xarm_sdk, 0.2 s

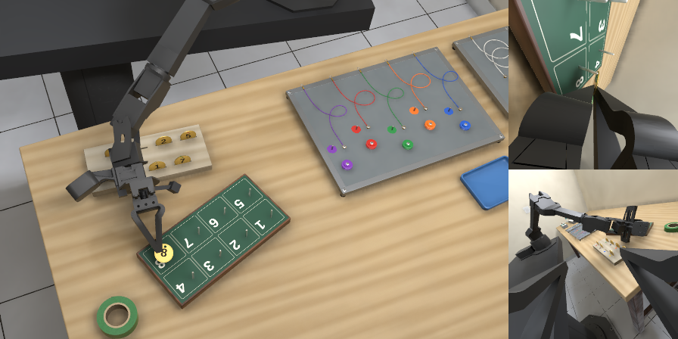R 311 -180 187, 28 94 -20, 95 -30 -10, 66. L 623 75 48, 91 7 -42, 42 3 91, 1. Camera 1064 86 960, -51 16 -84, 23 97 5
right.set_servo_cartesian([310.9, -180.2, 187.3, -153.2, -77.3, 46.3])
right.set_gripper_position(850)
left.set_servo_cartesian([623.4, 75.0, 47.9, 114.8, 0.0, 94.4])
left.set_gripper_position(12)

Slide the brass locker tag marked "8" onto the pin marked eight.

right.set_servo_cartesian([311.0, -180.2, 187.3, -153.5, -77.3, 46.6])
left.set_servo_cartesian([626.9, 81.6, 50.0, 114.3, 0.2, 94.5])
left.set_gripper_position(0)
